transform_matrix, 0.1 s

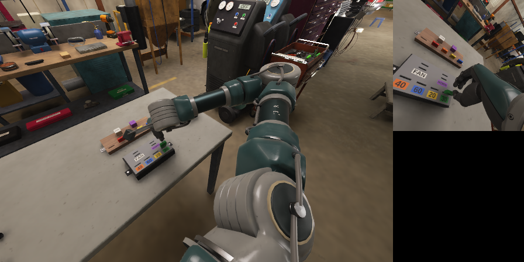R 440 -304 106, -1 -9 -100, 94 -35 2, 7, tips 16 37 122, 23 58 124, 6 60 124, -10 40 64, -21 39 58. Base. Camera 98 -71 549, 39 -57 -72, -82 -57 0
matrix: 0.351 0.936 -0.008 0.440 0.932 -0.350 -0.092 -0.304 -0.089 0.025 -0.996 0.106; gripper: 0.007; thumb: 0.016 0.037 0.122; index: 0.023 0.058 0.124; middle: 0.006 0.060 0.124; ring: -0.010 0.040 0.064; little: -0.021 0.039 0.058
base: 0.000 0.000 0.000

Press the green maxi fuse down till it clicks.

matrix: 0.243 0.967 0.069 0.439 0.970 -0.241 -0.043 -0.304 -0.025 0.078 -0.997 0.103; gripper: 0.015; thumb: 0.015 0.031 0.124; index: 0.023 0.062 0.126; middle: 0.006 0.062 0.125; ring: -0.010 0.040 0.066; little: -0.021 0.039 0.059
